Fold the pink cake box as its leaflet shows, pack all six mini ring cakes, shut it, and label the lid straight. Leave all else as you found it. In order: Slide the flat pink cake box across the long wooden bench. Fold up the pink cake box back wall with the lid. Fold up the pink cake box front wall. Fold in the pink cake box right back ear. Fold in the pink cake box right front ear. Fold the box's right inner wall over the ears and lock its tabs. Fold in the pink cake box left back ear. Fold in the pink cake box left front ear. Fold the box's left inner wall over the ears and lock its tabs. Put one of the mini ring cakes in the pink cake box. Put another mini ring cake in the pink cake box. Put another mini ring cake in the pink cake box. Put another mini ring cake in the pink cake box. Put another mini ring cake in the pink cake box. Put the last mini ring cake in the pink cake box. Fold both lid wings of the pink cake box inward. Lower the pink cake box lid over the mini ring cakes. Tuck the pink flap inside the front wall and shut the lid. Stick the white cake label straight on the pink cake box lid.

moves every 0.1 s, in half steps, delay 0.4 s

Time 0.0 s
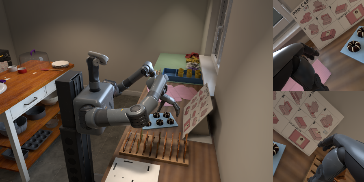C526 R548676533499600500598501480096t517487622i529606624m506607625r482607621e497633453 L545685632500600500402500520096t517513622i529394623m506393625r482393621e456696650

hold
R500496500 L500496500
R500486500e500486500 L500486500e500486500
R500472500e500472500 L500474500e498472500
R498462500e500462500 L498462500e500462500
R498454500e500458500 L498452500e504458501
R500448498e500454500 L500448500e506454501
R500452498e500454500 L500452500e502454500
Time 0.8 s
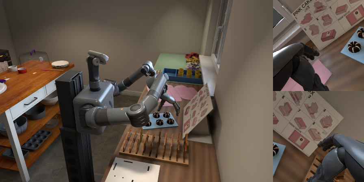C526 R548673533499600499598501480096t517487622i529606624m506607625r482607621e496630453 L546682632500600500402500520096t517513622i529394623m506393625r482393621e456693650

R500454500e500454500 L500454500e500454500
R500456500e500456500 L500458500e500456500
R500458500e500458500 L500458500e500458500
R500460500e500460500 L498460500e498460500
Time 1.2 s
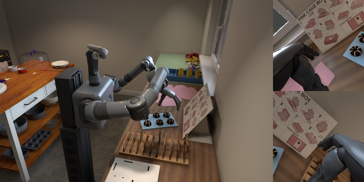C526 R548662533499600499598501480096t517487622i529606624m506607625r482607621e496620453 L545671632500600500402500520096t517513622i529394623m506393625r482393621e457683650

R500458500e500460500 L498458498e500458500
R500460500e500458500 L500460498e500458500
R498460500e500458500 L500458500e500458500
R498458500e500458500 L500458500e500458500
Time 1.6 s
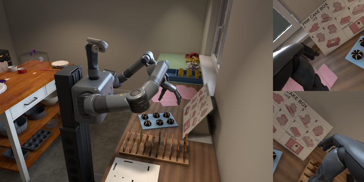C526 R548654533499600499598501480096t517487622i529606624m506607625r482607621e496613453 L545663632500600500402500520096t517513622i529394623m506393625r482393621e457676650

R500458500e500460500 L500460500e500460500
R500466500e500464500 L500466500e496464499
R500478500e502470498 L500476500e493470496
R500490500
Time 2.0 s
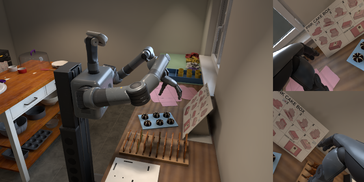C526 R548644533499600499598501480096t517487622i529606624m506607625r482607621e496601453 L545653632500600500402500520096t517513622i529394623m506393625r482393621e457664650

hold
hold
hold
hold
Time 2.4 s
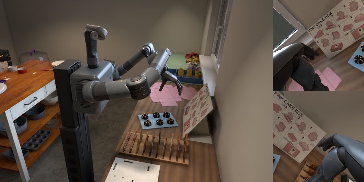C526 R548638533499600500598501480096t517487622i529606623m506607625r482607621e497595453 L545647632500600500402500520096t517513622i529394623m506393625r482393621e456658650

hold
B498500504
B495500511
B491500520
L495498503 B487500529
